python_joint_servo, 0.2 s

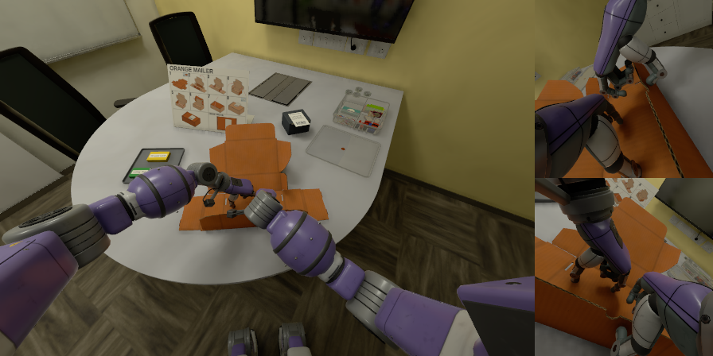R joints 32 9 -44 103 -14 -84 54, 431 -22 793, -4 1 -100, 98 -18 -4, 27, tips 15 18 106, 16 76 107, 6 43 74, -10 40 66. L joints 70 28 -78 71 88 -43 -51, 489 42 767, 1 0 -100, -20 98 0, 50, tips 15 -2 125, 14 -91 125, 6 -44 74, -10 -40 66. Torso joints 478. Base. Head -6 52. Camera 135 -8 1361, 61 -6 -79, -11 -99 0
right.servo_j([0.550, 0.155, -0.761, 1.790, -0.240, -1.472, 0.950])
right.gripper.move(0.027)
right.move_thumb(0.015, 0.018, 0.106)
right.move_index(0.016, 0.076, 0.107)
right.move_middle(0.006, 0.043, 0.074)
right.move_ring(-0.010, 0.040, 0.066)
left.servo_j([1.223, 0.492, -1.366, 1.235, 1.541, -0.756, -0.888])
left.gripper.move(0.050)
left.move_thumb(0.015, -0.002, 0.125)
left.move_index(0.014, -0.091, 0.125)
left.move_middle(0.006, -0.044, 0.074)
left.move_ring(-0.010, -0.040, 0.066)
torso.move(0.478)
base.move(0.000, 0.000, 0.000)
head.move(-0.105, 0.908)

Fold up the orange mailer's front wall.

right.servo_j([0.649, 0.167, -0.783, 1.696, -0.121, -1.480, 0.968])
right.gripper.move(0.026)
right.move_thumb(0.016, 0.019, 0.105)
left.servo_j([1.221, 0.472, -1.378, 1.199, 1.532, -0.760, -0.894])
left.gripper.move(0.052)
left.move_thumb(0.014, -0.002, 0.125)
left.move_index(0.014, -0.096, 0.125)
left.move_ring(-0.010, -0.040, 0.067)
head.move(-0.105, 0.906)
